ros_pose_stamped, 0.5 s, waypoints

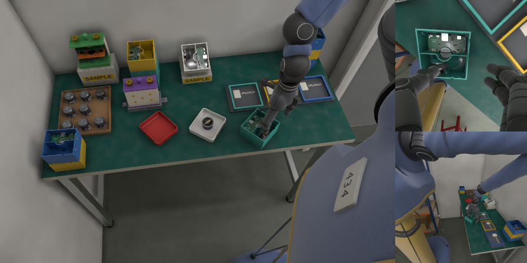R 205 -524 74, 2 2 -100, -43 -90 -2, 93, tips 0 -56 179, 15 59 178, -15 59 178. Base. Camera 286 126 980, 15 -50 -85, -96 -27 -1
pose: {position: {x: 0.2047, y: -0.5241, z: 0.0739}, orientation: {x: -0.975, y: 0.221, z: -0.007, w: 0.011}}
gripper: {position: 0.0928}
thumb: {thumb_x: 0.0000, thumb_y: -0.0561, thumb_z: 0.1787}
index: {index_x: 0.0152, index_y: 0.0592, index_z: 0.1784}
middle: {middle_x: -0.0152, middle_y: 0.0592, middle_z: 0.1782}
base: {forward: 0.0000, left: 0.0000, turn_left: 0.000}

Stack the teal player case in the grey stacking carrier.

pose: {position: {x: 0.2488, y: -0.5022, z: 0.0875}, orientation: {x: -0.976, y: 0.219, z: -0.003, w: -0.002}}
gripper: {position: 0.0979}
thumb: {thumb_x: 0.0000, thumb_y: -0.0605, thumb_z: 0.1769}
index: {index_x: 0.0152, index_y: 0.0593, index_z: 0.1784}
middle: {middle_x: -0.0152, middle_y: 0.0596, middle_z: 0.1782}
base: {forward: -0.0001, left: 0.0000, turn_left: -0.001}
